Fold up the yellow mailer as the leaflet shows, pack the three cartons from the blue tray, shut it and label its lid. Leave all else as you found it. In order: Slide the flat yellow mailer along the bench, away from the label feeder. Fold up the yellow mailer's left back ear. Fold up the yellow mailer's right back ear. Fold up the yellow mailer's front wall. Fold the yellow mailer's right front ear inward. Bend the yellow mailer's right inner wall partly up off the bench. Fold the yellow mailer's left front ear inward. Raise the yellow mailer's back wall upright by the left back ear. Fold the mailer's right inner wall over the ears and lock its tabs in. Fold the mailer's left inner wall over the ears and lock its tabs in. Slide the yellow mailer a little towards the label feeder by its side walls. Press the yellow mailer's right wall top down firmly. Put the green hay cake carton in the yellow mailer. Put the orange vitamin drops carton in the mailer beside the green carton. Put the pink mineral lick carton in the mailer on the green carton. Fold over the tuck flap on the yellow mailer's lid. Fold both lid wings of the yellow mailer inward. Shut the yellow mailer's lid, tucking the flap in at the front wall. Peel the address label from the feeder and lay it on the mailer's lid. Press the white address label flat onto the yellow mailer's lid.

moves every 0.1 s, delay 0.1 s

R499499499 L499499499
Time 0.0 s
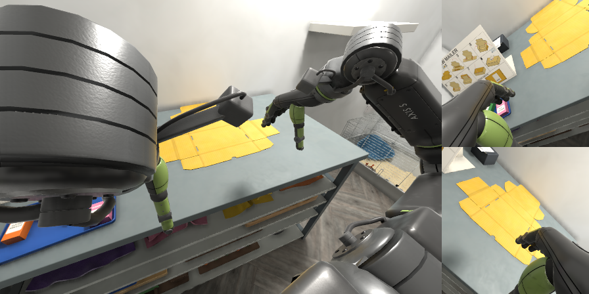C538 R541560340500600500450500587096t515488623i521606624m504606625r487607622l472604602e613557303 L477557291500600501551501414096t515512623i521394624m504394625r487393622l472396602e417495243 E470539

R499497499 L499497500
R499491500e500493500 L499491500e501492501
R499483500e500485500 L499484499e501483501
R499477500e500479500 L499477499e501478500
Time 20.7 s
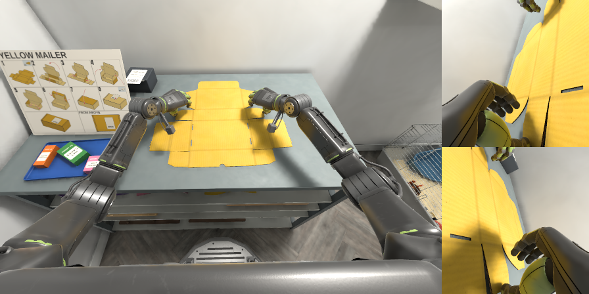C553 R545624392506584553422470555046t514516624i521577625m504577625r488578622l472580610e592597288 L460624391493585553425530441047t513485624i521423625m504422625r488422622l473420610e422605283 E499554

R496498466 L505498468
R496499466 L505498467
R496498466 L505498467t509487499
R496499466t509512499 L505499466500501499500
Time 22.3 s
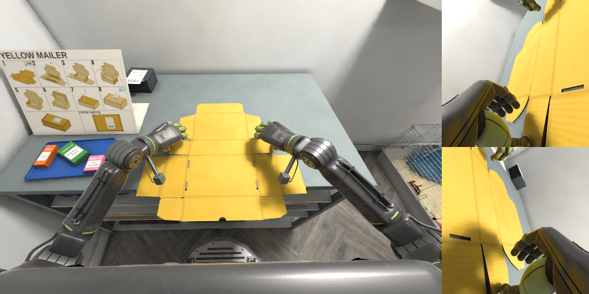C553 R546624348506585553423471556046t514515625i521577625m504577625r488578622l472580610e611605255 L460625348492584553425530442046t514484625i521423625m504422625r488422622l473420610e408616249 E499554

R495497498
R495494498t510515497 L505495498
R495490499t510515497 L506491499t510486498
R494488499 L507488499
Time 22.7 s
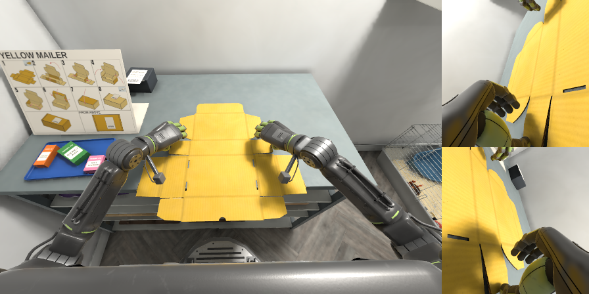C553 R546623349507585553423471556046t515515624i521577625m504577625r488578622l472580610e611604256 L460624348492584553425530442047t515485624i521423625m504422625r488422622l473420610e408616249 E499554

R492488499 L508488499
R491488499 L508489499t510485498
R491489499 L509489498
R491490498 L510490498
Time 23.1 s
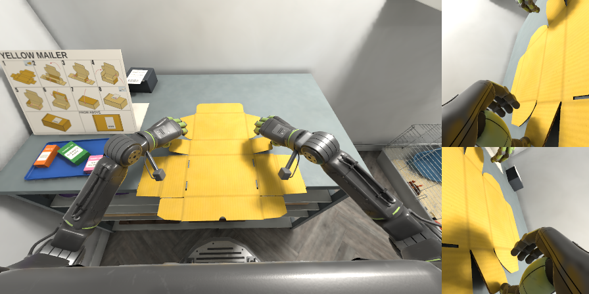C553 R544618349506585553423471557046t515516624i521577625m504577625r488578622l472580610e611604258 L462619349492584553425530442047t515485624i521423625m504422625r488422622l473420610e409616252 E499554

R490491499 L510491499t511485498
R489492499 L510492499
R489493499t509514498 L511493499t511485498
R488493499 L512494499t511485498
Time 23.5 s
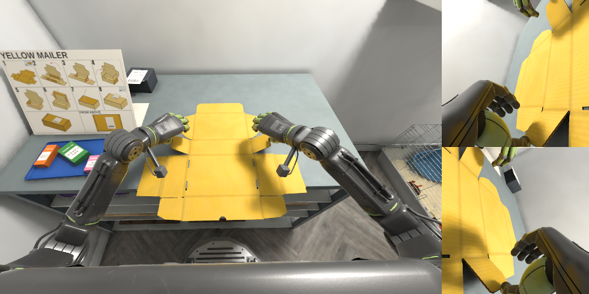C553 R542614349506585553423471556044t515518624i521577625m504577625r488578622l472580610e609604261 L464614349492584553425530442046t515483624i521423625m504422625r488422622l473420610e410616256 E499554

R489495500t509512499 L512495500
R492498500 L509499500
Rt508509499 Lt511488498
Rt508506499 L505504501
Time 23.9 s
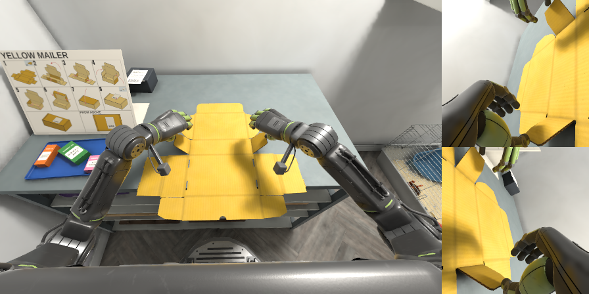C553 R539611349506585553423470556040t516522624i521577625m504577625r488578622l472580610e607604265 L467611349492584553425530442043t515481624i521423625m504422625r488422622l473420610e412616259 E499554

R497504501t508504500 Lt511490498
Rt507503500 Lt511491498
R499504500t507502500 L501504500t511492499
R505501498498501500500t507501500 L493502497500499497500
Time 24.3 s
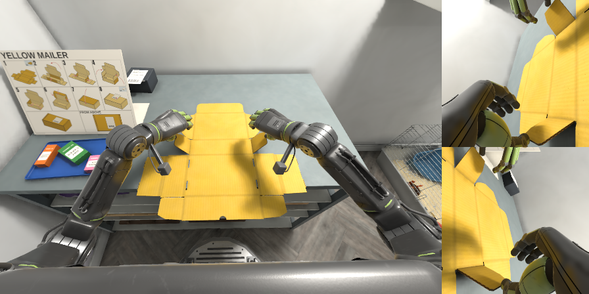C553 R539611349506585553423470556040t516522624i521577625m504577625r488578622l472580610e607604265 L467611349492584553425530441042t515480624i521423625m504422625r488422622l473420610e413616259 E499554

R506498494495503498500t507500500 L485500493501495495500t511494499
R488496487490508492500t505499500 L484500491503485492500t508498500e511513472
R468496481485511488500t499497500 L486500491505477488500t500503501e529522466
R461498477483508490500t494495500 L486504491507477485500t492508501e534522459
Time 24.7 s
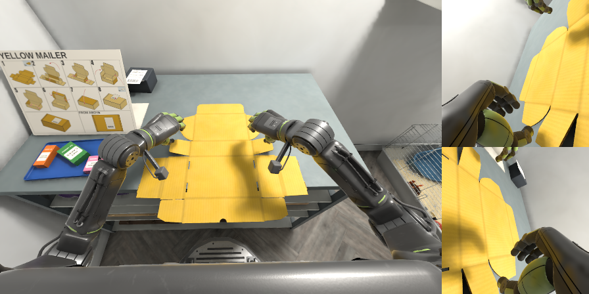C553 R537611344517589542426484565040t523522624i521577625m504577625r488578622l472580610e604605268 L461611345492584554438538432037t526474623i521423625m504422625r488422622l473420610e412618251 E499554

R463504475483501495500t493495500 L485509493508481482500t490508501e532517453
R471508476485495500500 L485514494511487478500t492507500e520508449
R478511478486491505500 L487517496512494478500e507500453
R480512479487489507500 L492511497508498487500e501498474
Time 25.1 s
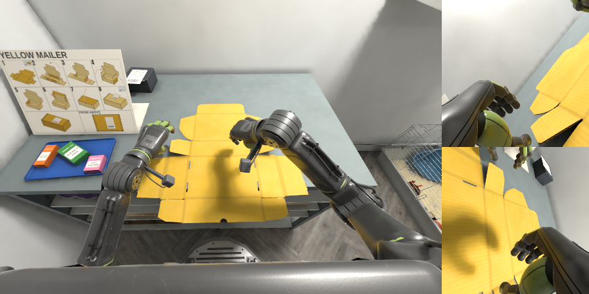C553 R524613334523595521426503567045t516517624i521577625m504577625r488578622l472580610e587607282 L456615343500578562467559426044t517482624i521423625m504422625r488422622l473420610e425625231 E499554

R480512479488489507500
R480512480488489508500
R482511482490490507500 L500499500
R490506490494495504500
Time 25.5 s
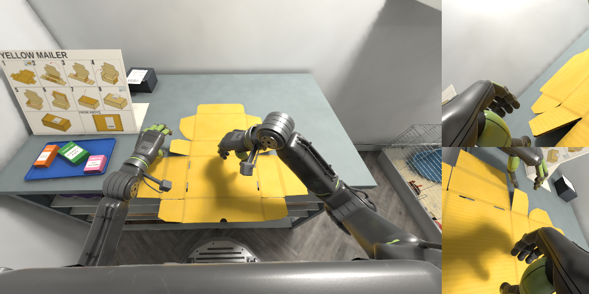C553 R513620324509600504414506551045t515516624i521577625m504577625r488578622l472580610e584610280 L454618343507573568476567430046t515484624i521423625m504422625r488422622l473420610e425625225 E499554

hold
R500499499
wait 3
R501500500
hold
R501500500
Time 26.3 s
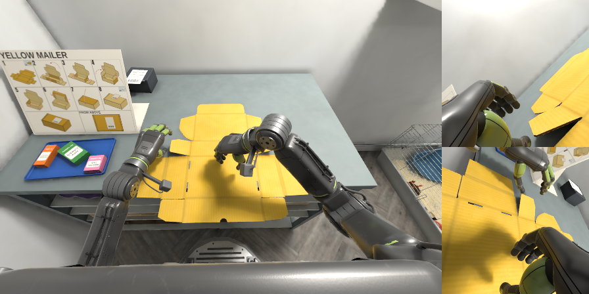C553 R511621322507600500413506549045t515516624i521577625m504577625r488578622l472580610e583611279 L454618343507573568476567430046t515484624i521423625m504422625r488422622l473420610e425625225 E499554

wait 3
R501499500 L500500501
R500499501 B499500500
R500499503 L501499502 B497500500
R500499503 L500498503 B496500500
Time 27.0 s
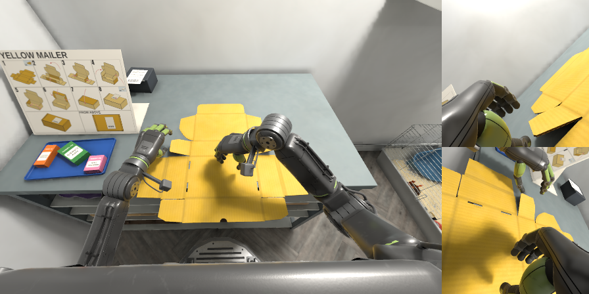C553 R511621323507600500413506549045t515516624i521577625m504577625r488578622l472580610e583611278 L454619344507573567476567430046t515484624i521423625m504422625r488422622l473420610e425625225 E499554

R500499504 L500498504 B495500500
R499499506 L500499506 B493500500
R499499507 L500500508 B492499500
R500499508 L500499508 B491499500
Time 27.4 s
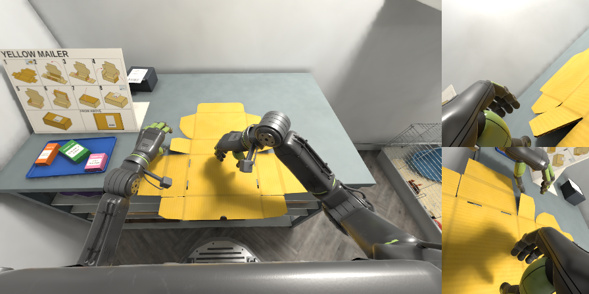C553 R511621324507600500413506549045t515516624i521577625m504577625r488578622l472580610e583610279 L454618345507573568476567430046t515484624i521423625m504422625r488422622l473420610e425625227 E499554

R500499509 L500499509 B490500499
R500499510 L499499509 B489500499
R499498511 L498498510 B488500500
R499499512 L499499512 B487499500
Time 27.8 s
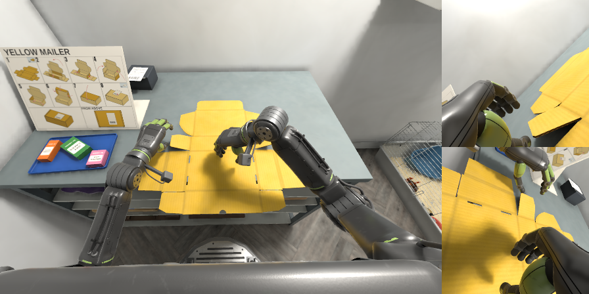C553 R511621329507600500413506549045t515516624i521577625m504577625r488578622l472580610e582609282 L453618350507573568476567430046t515484624i521423625m504422625r488422622l473420610e425625232 E499554

R499499512 L500499513 B487499500
R500499513 L500499513 B486500500
R499499515500499500500 L499498514 B485500500
R498499515 L498498514 B484499499
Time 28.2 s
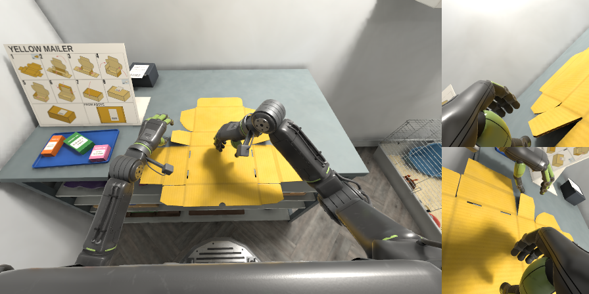C553 R511621335506600500413505549045t515516624i521577625m504577625r488578622l472580610e580608285 L453619356507574567476567430046t515484624i521423625m504422625r488422622l473420610e424625238 E499554

R499499514 L499499514 B484499499
R500499514 L500499515500499500500 B484500500
R499499516 L499499516 B484500500
R498499517 L499499516 B484499500
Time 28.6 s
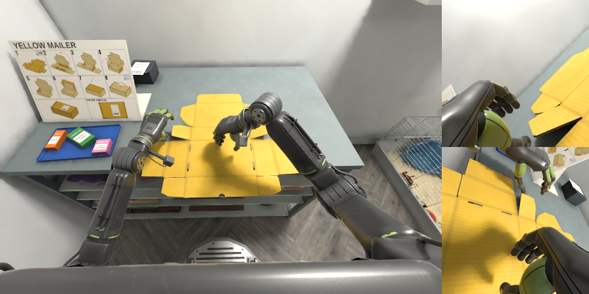C553 R510621342506600500413506548045t515516624i521577625m504577625r488578622l472580610e578605288 L452618363507574567476567430046t515484624i521423625m504422625r488422622l473420610e424624245 E499554

R499499515 L499499515 B484499500
R500499515 L499499515 B483499500
R499499515 L499498515 B483500499
R499498515 L499498514 B484500499
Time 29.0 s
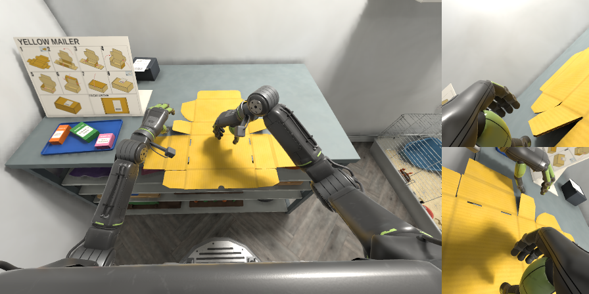C553 R510621349506600500413506548045t515516624i521577625m504577625r488578622l472580610e575603291 L452619370507574567476567429046t515484624i521423625m504422625r488422622l473420610e425623251 E499554

R499499514 L499499514 B485499500
R499499515 L499499515 B485499500
R500499514 L500499514 B486500500
R499499513 L499499512 B486500499
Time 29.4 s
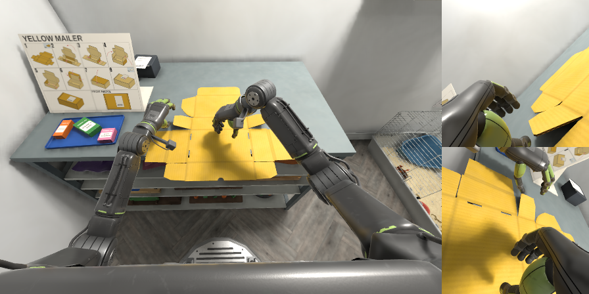C553 R509621357506600500413506548045t515516624i521577625m504577625r488578622l472580610e573600295 L451619377507574567476567429046t515484624i521423625m504422625r488422622l473420610e425621257 E499554

R499499511 L499499511 B487499500
R500499511 L499498511 B488499500
R500498511 L500498510 B489500500
R499499509 L500499509 B490500499
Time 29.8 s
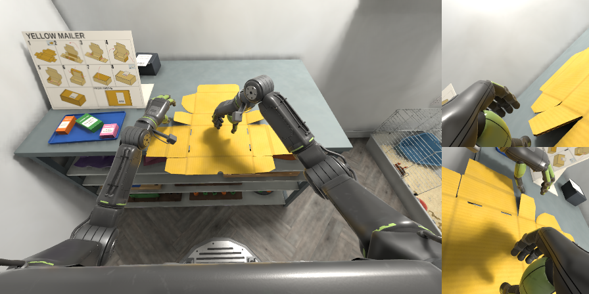C553 R509621362506600500413505548045t515516624i521577625m504577625r488578622l472580610e570597298 L451618383507574567476567429046t515484624i521423625m504422625r488422622l473420610e425619262 E499554

R499499507 L499499508 B491500500
R500499507 L500499507 B492500500
R500499506 L500498505 B493500500
R500498505 L500498504 B494499500
